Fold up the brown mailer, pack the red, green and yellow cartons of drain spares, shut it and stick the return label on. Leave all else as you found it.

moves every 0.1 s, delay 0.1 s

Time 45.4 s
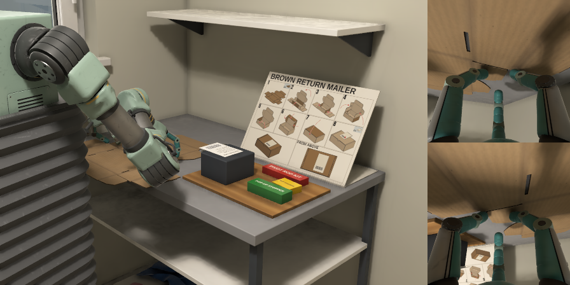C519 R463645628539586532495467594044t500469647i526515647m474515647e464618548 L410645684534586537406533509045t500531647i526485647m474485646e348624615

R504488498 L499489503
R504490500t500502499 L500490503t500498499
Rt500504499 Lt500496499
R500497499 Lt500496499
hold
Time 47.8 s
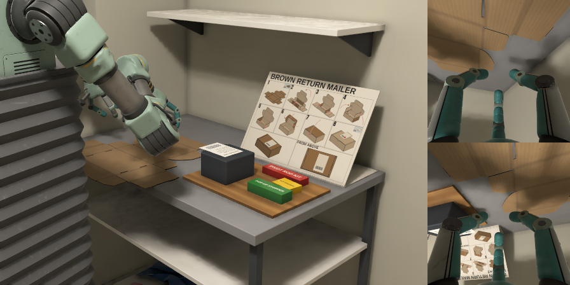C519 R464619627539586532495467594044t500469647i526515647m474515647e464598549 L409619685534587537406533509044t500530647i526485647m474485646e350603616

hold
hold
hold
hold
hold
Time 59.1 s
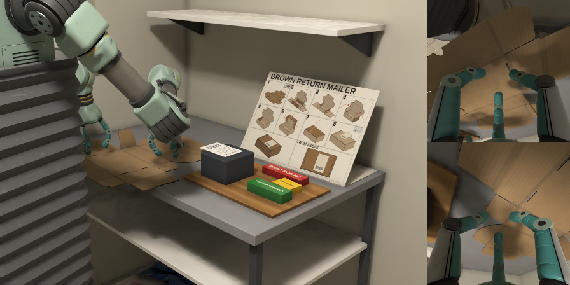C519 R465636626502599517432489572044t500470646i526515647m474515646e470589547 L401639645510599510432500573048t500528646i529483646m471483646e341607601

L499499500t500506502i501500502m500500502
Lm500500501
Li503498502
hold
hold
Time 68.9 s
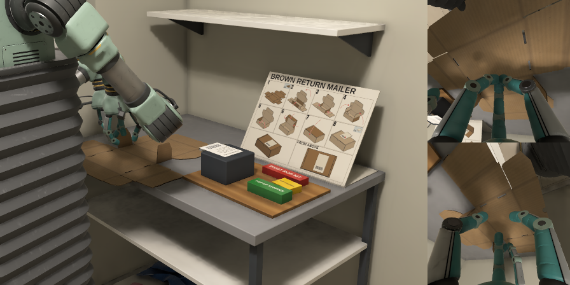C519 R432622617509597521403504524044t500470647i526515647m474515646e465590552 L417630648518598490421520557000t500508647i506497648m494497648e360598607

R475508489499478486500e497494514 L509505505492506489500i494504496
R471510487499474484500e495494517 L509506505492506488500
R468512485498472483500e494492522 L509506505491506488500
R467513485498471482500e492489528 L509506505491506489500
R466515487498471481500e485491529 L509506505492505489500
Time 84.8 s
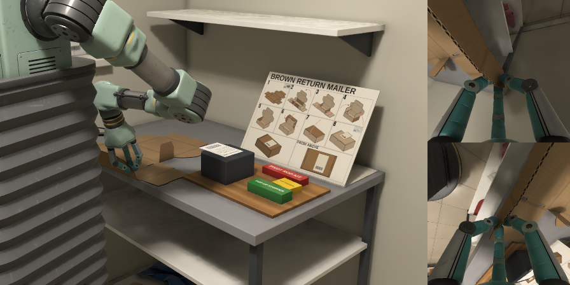C519 R439639599521595524571468563007t500489647i511506647m491506647e484577547 L380639651513586549450548428003t500512648i507495648m493495648e316603583

Rt500509496i489494494m511493493 Lt500477485i473516477m527517476
Rt500518490i478488486m520487484 Lm527517476
Rt500524485i473484479m526483476
L501497499
Rm524484478
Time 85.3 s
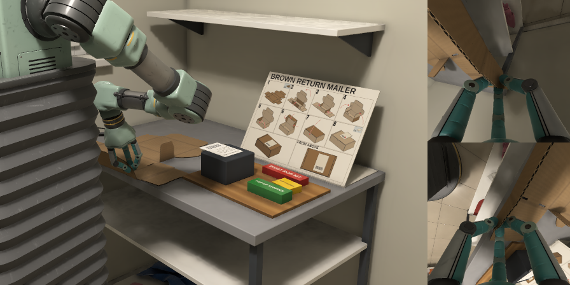C519 R439639599521595524571468563000t500491646i507504645m496504646e484577547 L380640651513586549450548428000t500509646i505496646m495496646e316603583

hold
hold
hold
Le511506490
Le521512479
Le530516471
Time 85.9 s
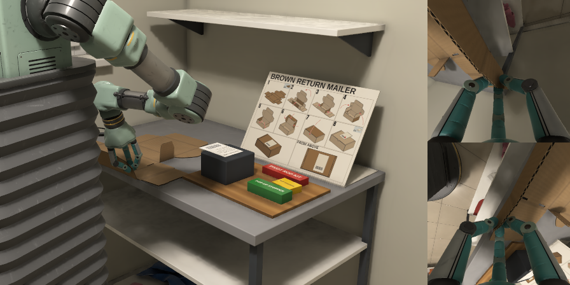C519 R439639599521595524571468563000t500491646i507504644m496504646e484577547 L381639651513586549450548428000t500509646i505496646m495496646e317604582

Le535515469
Le538514470
Le540511471
Le534508477
hold
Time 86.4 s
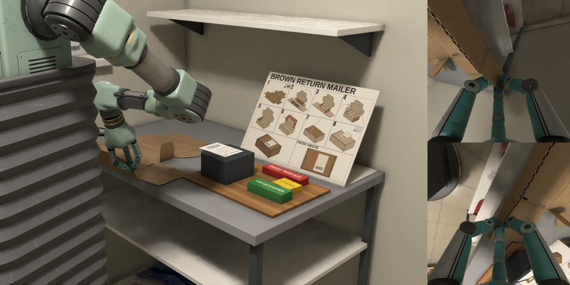C519 R439639599521595524571468563000t500491646i506504644m496504646e484577547 L381639651514586549450548428000t500509646i505496646m495496646e330610570

hold
hold
hold
R500498501499496499500 L501498500500504501500
R501497503498491498500 L503497501499509504500
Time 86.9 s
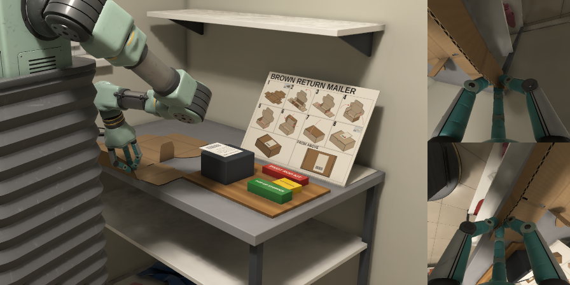C519 R439639599521595524571468563000t500491646i506504644m496504646e484577547 L381639651513586549450548428000t500509646i505496646m495496646e335611566

R502496505496483496500 L505496504499516507500
R502495508495477494500m525484478 L507495506498522510500
R502494511493469492500 L509494509498529513500
R501493513491463491500 L512493510497535516500
R499492515490458490500 L514492509498541518500
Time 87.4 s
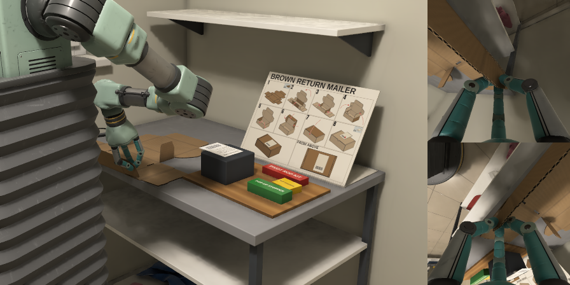C519 R440638601522595523551468580000t500491646i506504644m496504646e485574549 L382638653515589544430541441000t500509646i505496646m495497646e333609574

R495492516490455489500 L515492507498544518500
R491493517490453488500 L515492503500544517500
R487493517492452489500 L514493501501543515500m527516477
R485495516493452489500 L513494498502543513500
R483495515494452491500i476486481 L513495497502545511500
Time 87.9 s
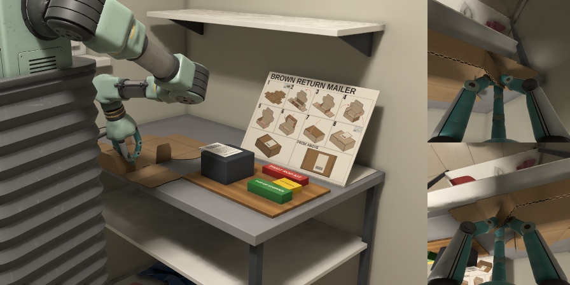C519 R438636608522595524487478597000t500491646i506504644m496504646e483567557 L388636656515593534402518495000t500510646i505497646m495497646e330603590

R482496514495452492500 L512495494502546508500e489485523
R481497513496451493500 L511496492501547506500e489486520
R482498512496451495500 L510496489501548505500
R484499511496451497500 L510497487500548504500
R485500509495451500500 L510498486499549503500
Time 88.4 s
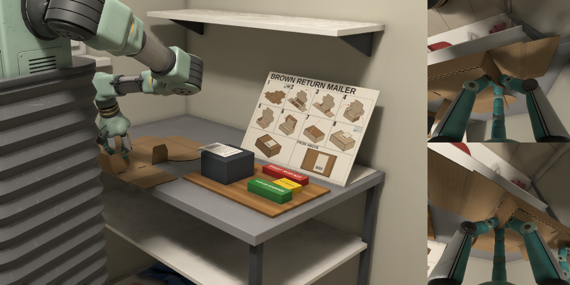C519 R430635615514595530425490566000t500491646i506504644m496505646e480563562 L394635653523594523419505558000t500510646i505496646m495497646e325596600

R484501507495451502500 L510499485497549503500e501486519
R485501505494454503500 L508500484496549504500e507487519
R485501503493457503500 L507500483495548505500e512488519
R487501501493463503500 L505501483495546506500
R488501500494469503500i477484480 L503501484496542507500
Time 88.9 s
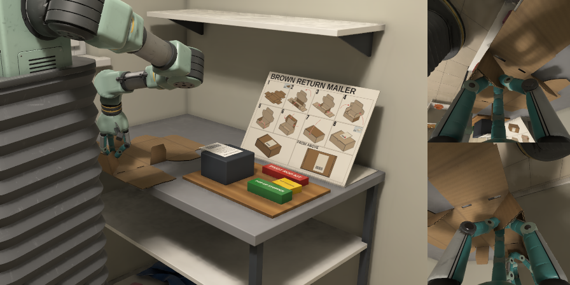C519 R423636618493597523400492505000t500492645i506505645m496505646e481559564 L398635647527596501476505597000t500509646i505496646m495496646e324591607

R491500500495477503500 L501501486496536507500
R493499499497484502500 L501500487497530507500
R495499499498488502500 L501500489497522505500i474516477
R495499498498491502500 L502500491498516504500
R496499499498492502500 L502499493499511503500
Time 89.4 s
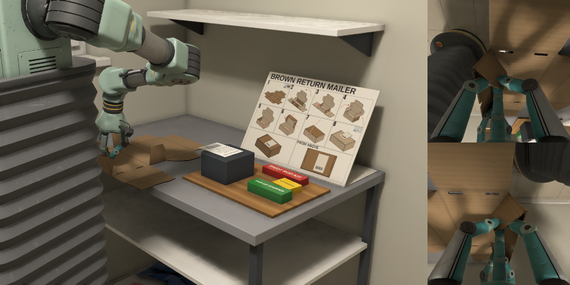C519 R419637618485598512404488473000t500492645i505506645m496505646e479558567 L397637641513598486526511596000t500509645i505495646m495496646e329586614

R495499499498492502500 L502499494499509502500
R496499499498492502500 L503499494499508502500i475518477
R496499499498492502500 L503499494498508502500
R496500498499492502500t500521487i479481480 L503499493498508502500
R496499499499492502500 L503499493498508501500
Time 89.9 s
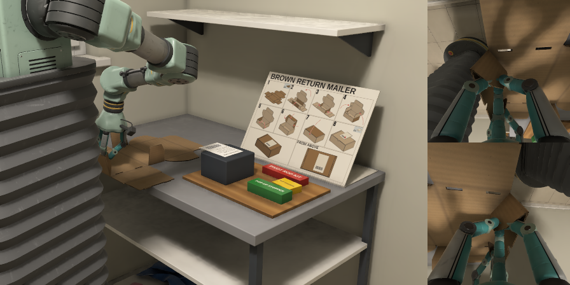C519 R418637618482598506408485464000t500492645i504507645m495504646e477558568 L397637640506598483537513592000t500509645i504495646m495496646e332585616

R497499499500495501500 L503499493498508501500
R498499499501500501500 L503499494498507501500
R500498499504507500500 L503498495499504500500
R503497500506514499500i481479480m526484477 L503498496499500498500i478519478
R507496500509521497500 L504497498500493496500e500506494
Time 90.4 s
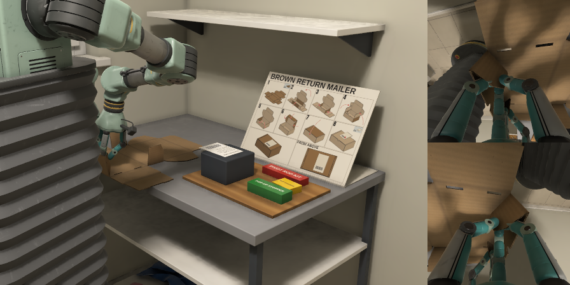C519 R418637617482598505408485464000t500492645i504507644m495504646e477558568 L396637640502598482544516589000t500509646i503494646m494497646e333584617

R511495501511529496500 L504497500500486494500
R514494499511537496500 L504496504501478491500
R515494497511543496500 L503496507502471490500
R516495495510547497500 L501495511504463490500
R516496493509548498500i478485481 L499495513505458491500i478519478e483513483
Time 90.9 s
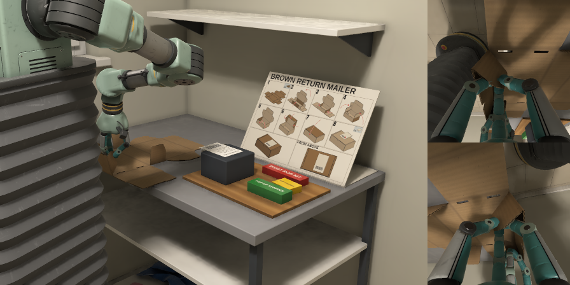C519 R423636618493597523400492504000t500492646i505505644m495504646e481558565 L398636641514598485524511596000t500509646i504495646m494497646e329586614

R516496492507546499500 L497495515505454492500e486514481
R515497491506543500500 L496496515505453493500i476516478e490514480
R512498490505537501500 L494496515504454495500e494512482
R509499490504531502500 L493496513503456496500
R507499492503523502500 L493497511502461497500
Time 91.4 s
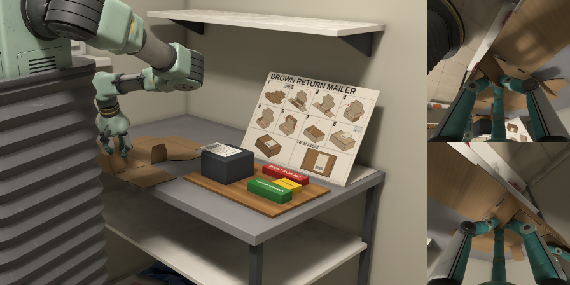C519 R430635615512594530423490563000t500492646i504505644m495504646e481561563 L397635649528596507462505592000t500509646i504496646m494497646e323592606

R505499494502516502500 L493498508502468497500
R503499496501509501500 L494498506501476498500
L496499503501483499500
L498498501500490499500
L499498500500495500500
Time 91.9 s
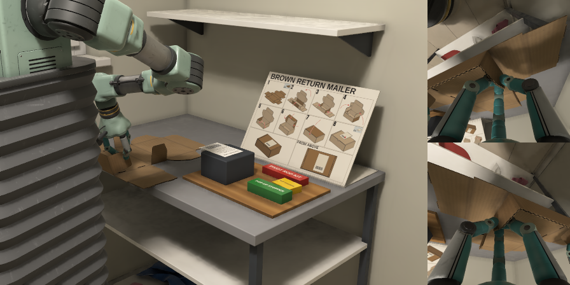C519 R432635613517594529439487578000t500491646i504505644m495504646e481563562 L394635653525595521425505566000t500510646i504496645m494497646e322595602

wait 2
R500498499
hold
Rt500511494i488492492m514491490 L501498498t500488494i487508491m515509490
R499497499t500501500i499500500m501500500 Lt500499500i499500500m501500500
R498496499t500499500i501501500m499501500 L501496497t500501500i501499500m499499500
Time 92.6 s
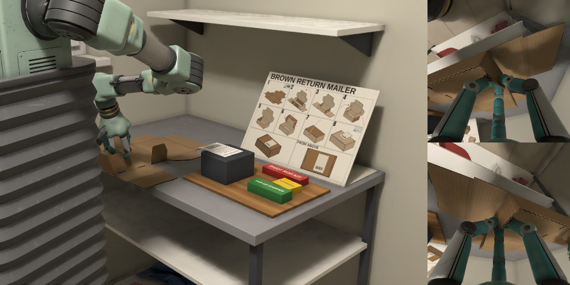C519 R432635613517594529439487578000t500491646i505505644m495504646e481563562 L394635653524595522423505563000t500510646i504496646m494497646e323595602

R498494499t500498500i502501500m498501500 L500494497t500502499i502499499m498499499
R497490498t500497499i502501499m497501499 L499489496t500503499i502499499m497499499
R496482496t500492499i507503500m491504499 L496482494t500507499i508496500m491495500e499498503
R496476492500500499500t500483499i515507501m484508500 L497476493t500516500i514493501m486492501
R498474488501500499500t500480500i519509501m481510500 L500474492499501500500t500513500i513493501
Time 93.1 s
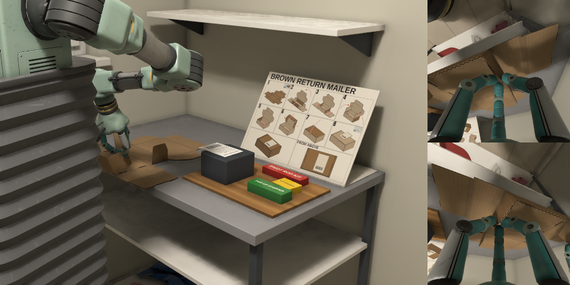C519 R430631613517594529439487578012t500484646i510508645m489507646e481561563 L393631652524594522423505563012t500517646i510493646m488494646e322594602

R504479483503499497500t500486501i516507502 L508478491497502500500t500506500i510495500m492495500
R512487477506497496500i510504501m491505500 L518485490494504501500i505498500
R521495470509495494500 L531493489490505501500
R528500463511494493500 L543498487487507501500e545493517
R530503459512493492500 L551500486485508501500e553492516
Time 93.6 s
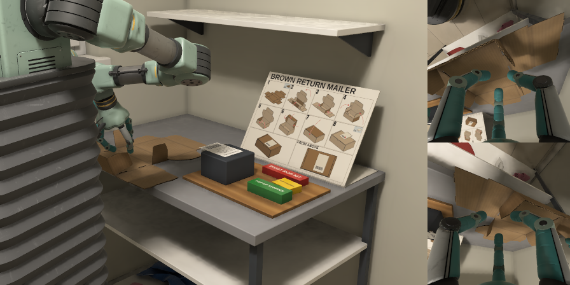C519 R434625605521590537436484575049t500467647i528516647m472516646e486558561 L399625648525596513425510566035t500526646i522487646m478488647e326592607

R529505460512494493500 L554501484485508501500e557490514
R525510465511495495500 L550501486486508501500e554489511
R522518471508496498500 L542502487488507501500
R517523478506497500500 L531508491491505501500
R513523484504498501500 L520516493494503501500
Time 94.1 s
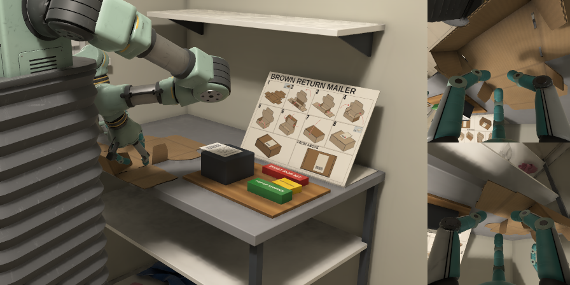C519 R446629591524582552429478567050t500467647i528516647m471517646e497563546 L420626642523597490433523570035t500526646i522487646m478487647e347588612

R508517489 L511523496
R504509494 L504524498
L501520499
hold
hold
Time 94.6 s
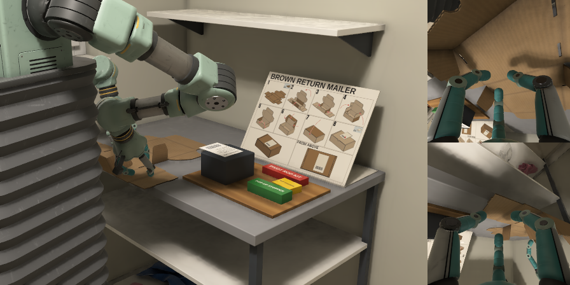C519 R449635587522581555428476565050t500467647i528516647m471517646e500566539 L425635641522596486434525571035t500526646i522487646m478487647e354589610

hold
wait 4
R498499500 L498499500
hold
hold
L499498499
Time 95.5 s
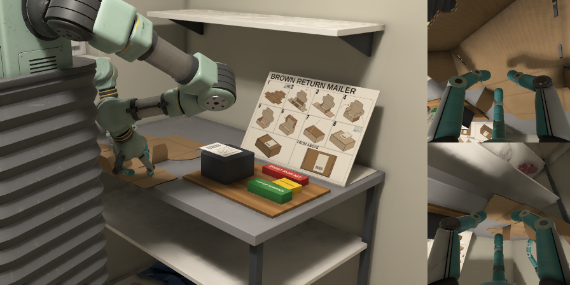C519 R449635587522581555428476565050t500467647i528516647m471517646e500566539 L424636641522597486434525571035t500526646i522487646m478487647e354589610

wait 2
R499507498501500500500e499500502 L499507498500501500500t500497500i497502500m503502500
R499516498 L500515498t500496500i496502500m504502500
R499525498501500501500 L500521498m504502500
R499528498 L500520499t500496500i496502500m504502500
R498528499 L499518498t500496500i496502500m504502500
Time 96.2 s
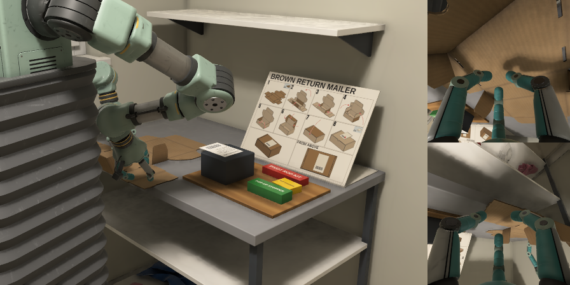C519 R449640587522580555428475565050t500467647i528516647m471517646e499568539 L424640641522596486434525571028t500523646i519489646m481489647e354590608

R497526500501500501500 L499515498t500496500i496502500m504502500
R493518505e489508507 L499514499t500496500i496502500m504503500
R489509509 L499512499t500496500i496502500m504503500
R488493511 L499510499t500497501i496502500m504503500
R490480510 Lt500499502i496503500m505502500
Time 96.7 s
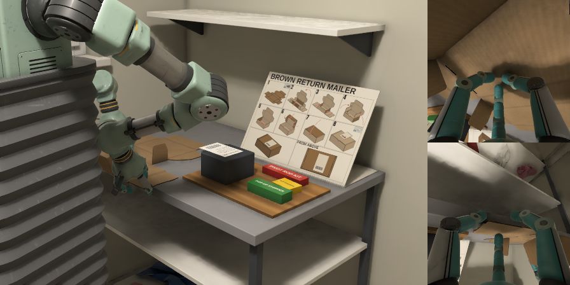C519 R447650588521580556428474565050t500467647i528516647m471517646e495573539 L424646642522597486434525571014t500514645i514492646m486492647e355591607

R492467509498500502500 Lt500501503i496503500m505502500
R492460510495499505500e508474516 L501507496t500501503i496503500m505502500
R491456512493499507500e510465521 Lt500500503i496503500m505503500
R489456516491498509500 Lt500500502i496503500m505503500
R485458520490498509500 Lt500499502i496503500
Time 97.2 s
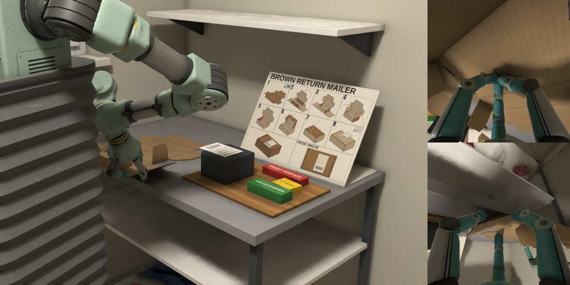C519 R443638593518583553429473565051t500466647i528516647m471517646e496566545 L424647642522597487434525571003t500507645i510494647m493495647e355591607

R483461523489498509500t500502499 Lt500498502i495503500
R480465526489499508500
R478469528490499508500 Lt500501501i498502499m504503498
R475473530492499508500 Lt500493496i487509492m515510490
R473478531494498508500 Lt500484490i477515483m525516481
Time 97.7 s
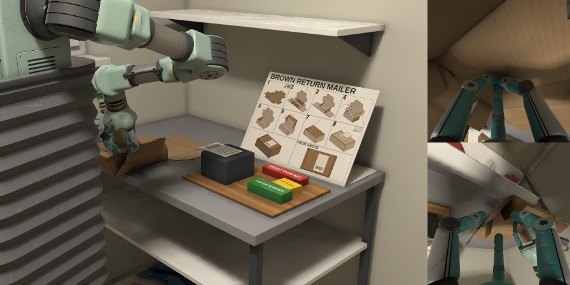C519 R435623602506591540431475568050t500467646i529516647m471517646e495551556 L424646642522597486434525571000t500505646i508494648m493494649e355591607

R472484532496498508500 L500508496500501500500t500479485i470518475m531519472
R471488533498498507500 Lt500479486i472517476m530519473
R471493531499499506500 L498507496
R474496528500499505500
R482498519t500502500 Lm529519474
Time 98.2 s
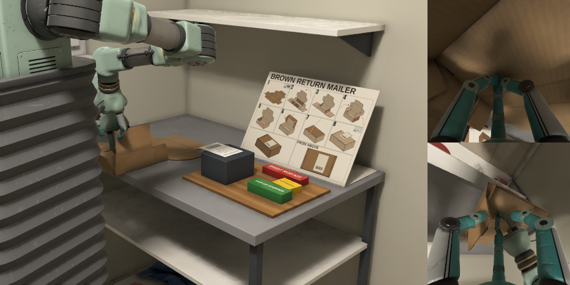C519 R423616615495594534432472568050t500467646i529516647m471517646e487546566 L425647642523596487435526572000t500504645i506496646m495496647e355591607

R492499509500500502500
R504498496498500500500
R514498485495500499500
R524497474493500497500
R531497467491500496500
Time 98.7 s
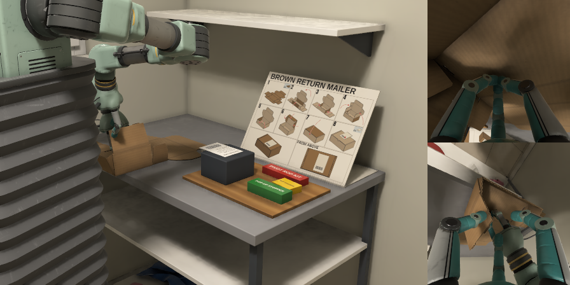C519 R420616618493595532433472569050t500467647i529516647m471517646e485545568 L425647642523596487435526572000t500504645i506495646m495496647e355591607

R534496463490500495500
R536496463489501495500
R540495466489501495500
R546494470489501495500t500499500
R550492476490500496500
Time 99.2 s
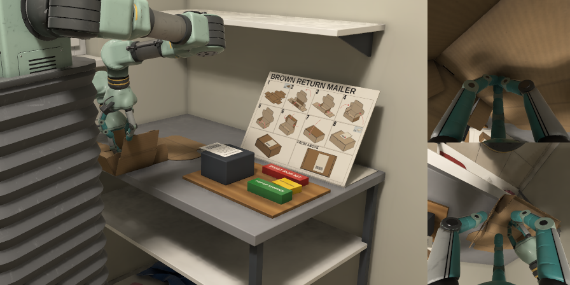C519 R435615604499598519432486572049t500468646i529516647m471517646e495539562 L425647642523596487435526572000t500504645i506495646m495496647e355591607

R551492480491500496500
R544493485492500497500
R534494490
R520496494497501498500
R509498497498500499500
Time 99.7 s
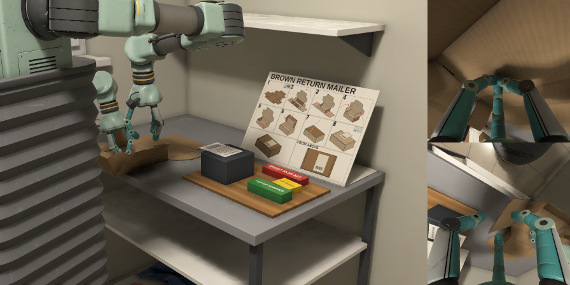C519 R454612596504600507432498573050t500467646i529516647m471517646e505532552 L425647642523596487435526572000t500504645i506496646m495496647e355591607

R502499499499500499500
hold
R499499500
hold
R496499503501500501500t500505500i496498500m504498500 L498502496t500484489i476515480m525516478
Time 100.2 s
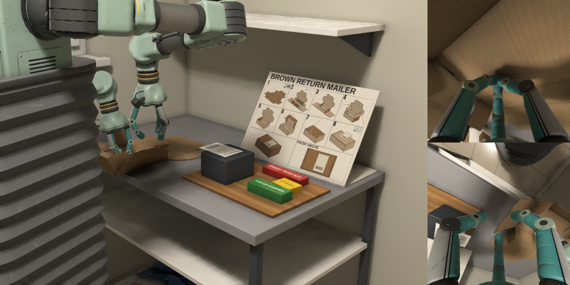C519 R457612595505600505432500573050t500467646i529516647m471517646e506531551 L425647642523596487435526572000t500504645i506496646m495496647e355591607

R491499508503500502500 L498493496t500501497i493505492m508506491
R483499517505500503500i496497500m504498500 L498484498499498501500t500518501i514493500m486493499e502499501
R475499525508500505500t500505500i496497500m504498500 L498477502499495501500t500523502i521488501m481490500
R468499532511501507500t500505500i496497500m504498500 L497474507499490501500m479488501
R463501537513504510500i495498500m504498500 L497477511498485501500t500514501
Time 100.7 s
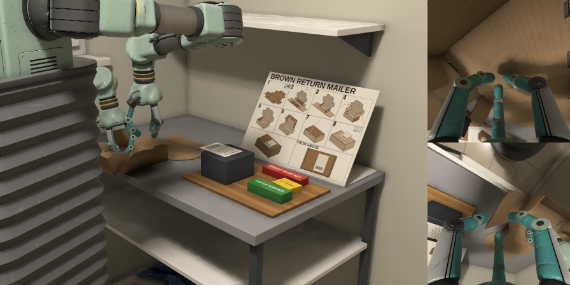C519 R451612602501599511432492573038t500474646i524513647m476514646e504532553 L424642642523596486433526569026t500522646i519489646m483490646e355592607

R463504539513509514500t500505500i495498500m504498500 L496478516497479501500
R464508540513514518500t500505500i495498500m504497500 L496477520496473502500i502499500
R466511539513518522500i495497500 L496474524495468503500
R466513538513520524500t500505500i495497500m504497500 L496472527495465503500
R469513535512521524500t500505500i495497500m504498500 L495473528495463503500
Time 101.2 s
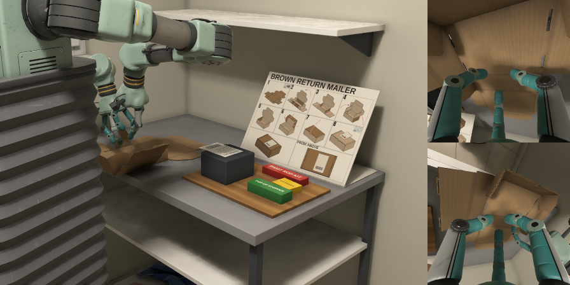C519 R435615619482594530450465579024t500481646i517510647m481511646e498544557 L423633650524597490412526540047t500532647i527484647m473484646e355588611

R472511531511519522500i495497500m504498500 L495476528496462503500
R476509526510516519500t500505500i495497500m504498500 L495482528496462504500
R480507521508513515500t500505500i495497500m504498500 L496488528497462504500e514487509
R486505515506510511500i495497500m504498500 L497493527497462505500e517487507
R491503509504506507500t500505500i495497499m504497500 L497497526497462505500
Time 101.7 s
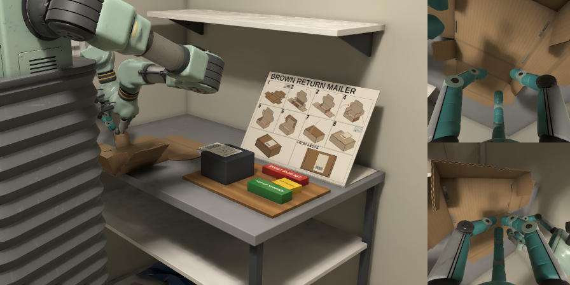C519 R424619632467581548483444581009t500488646i510506647m487508647e492561554 L421625663523597497404522486047t500532647i527484647m473484646e357582616

Rt500505500i495497499m504497500 L498498526497463505500
Rt500505500i496497500m504497500 L497500526498464504500
Rt500505500m505498500 L497499524498466504500
Rm505498500 L497500520498470504500
Rm505497500 L498499516499476503500
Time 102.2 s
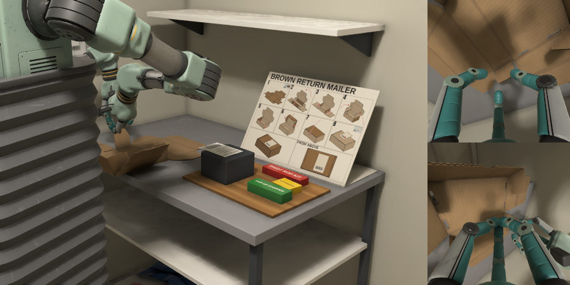C519 R422620634465578552489442580000t500493648i506504648m492505647e490565553 L420625675516599503423514438047t500532647i527484647m473484646e363577619

Rt500506497i493495496m505497497 L498499512499483502500
Rt500505497i494496496 L499498507500489501500
Ri495496497m504498497 L500498503500494501500
Rt500506497i494495496m505497497 L500498499
Ri493495496m506496497
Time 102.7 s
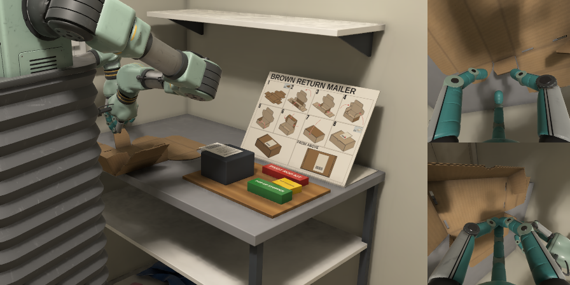C519 R422620634465578552489442580000t500494647i506504648m493504647e490565553 L419626679512599504438511423047t500532647i527484647m473484646e367572622

hold
Rt500505497i493496496
Ri494496496
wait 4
Lt500519501i502499500m498499501
Rt500505498 Lt500521502
Ri494497497 Lt500521501i502499500
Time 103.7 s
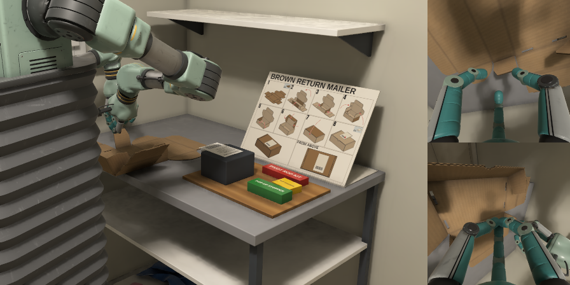C519 R422620634465578552489442580000t500493647i506504648m493504647e490565553 L419626679512599505438511423054t500541648i528484647m472484647e367572621

Lt500522498m499500500
Rt500504497 Lt500522497
Lt500521496
Rm505497497 Lt500521494
Lt500520493
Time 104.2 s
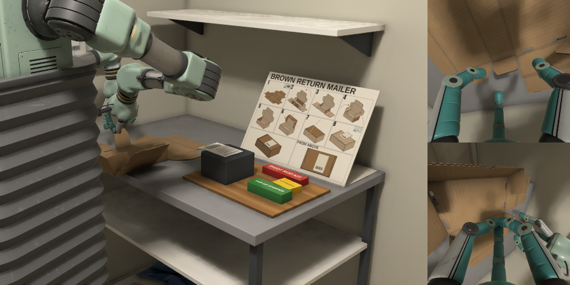C519 R422620634465578552489442580000t500493647i506504648m493504647e490565553 L419626679512599505438511423079t500574645i529483647m471483647e367572621

Lt500516494
Lt500511495
Lt500509496
Lt500507497
Lt500506498
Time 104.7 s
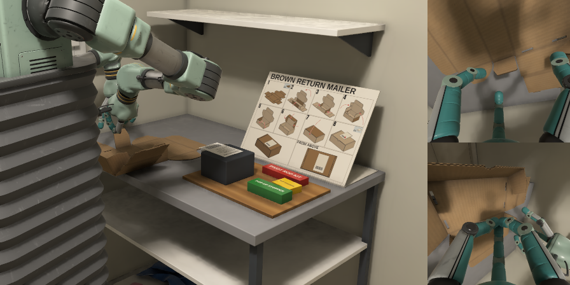C519 R422620634465578552489442580000t500493647i506504648m493504647e490565553 L419626679512599505438511423093t500596636i529483647m471483647e367572621

Lt500506497
R497502502 L499502498t500506497
R493508506i495497497 L499510498t500507496
R486517514 L499516498t500506496
R480526521 L499518498t500506495
